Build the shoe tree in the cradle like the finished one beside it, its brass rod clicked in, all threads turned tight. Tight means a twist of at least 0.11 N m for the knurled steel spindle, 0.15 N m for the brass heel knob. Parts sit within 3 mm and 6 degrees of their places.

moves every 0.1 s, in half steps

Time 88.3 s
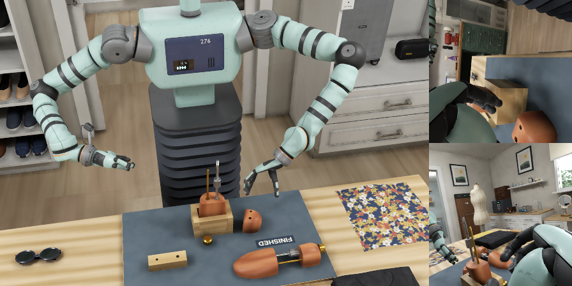C538 R439728518581548534551472418015t514520591i514559591m505537562e358708586 L536756514492585448599500485077t513506604i518415606m503416605e601667567

L489518496496498499500t500499500i500498499m500501500
L474540487494498501500i500501500m500501500
L470556474492498501500t500492501i500502500m500503500
L474566465492498501500t500499500i500498499m500501500
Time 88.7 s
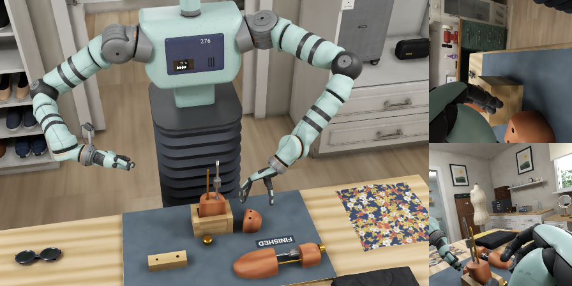C538 R439728519581548534551472418015t514520591i514559591m505537562e358708586 L532764511492583444599500486073t513503605i518419607m503417605e598677564

L482558466t500497500i500497499m500501500
L492542474t500490501i500501500m500504500
L497526483t500502500i500498499m500499500
L498516489i500495498m500499500
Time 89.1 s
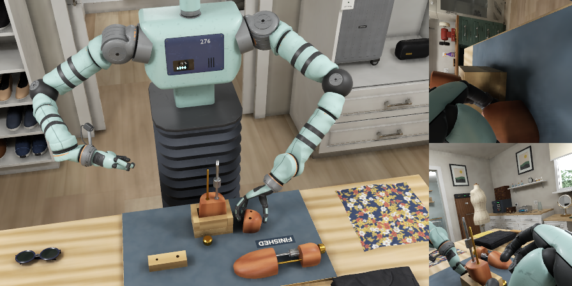C538 R439728518581548534551472418015t514520591i514559591m505537562e358708586 L529775505492582443599500486064t513497605i517422607m504419605e593688562

L501506496t500507499i500492497
Li500496498
hold
Li500498499
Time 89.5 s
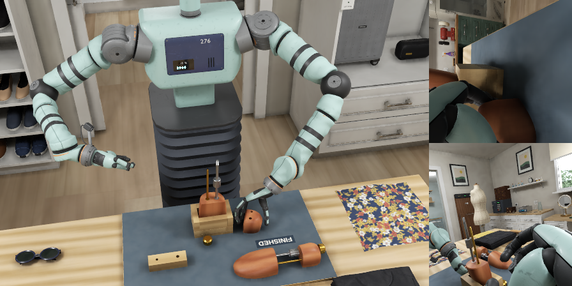C538 R439728518581548534551472418015t514520591i514559591m505537562e358708586 L529776503493582443599500486072t513504605i517420607m504418605e592689562

hold
hold
Le495494493
hold
Le494488489
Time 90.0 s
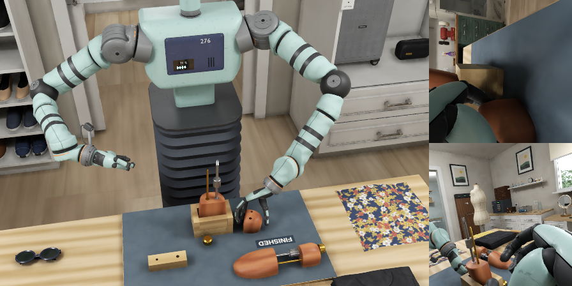C538 R439728518581548534551472418015t514520591i514559591m505537562e358708586 L529776503492582443599500486072t513504605i517420607m504418605e592688561

hold
Lt500498500i501495498m500503500e492488488
L502494498500502500500t500492500i501500498m500508500
L502496498500504500500t500489500i500504498m500512500
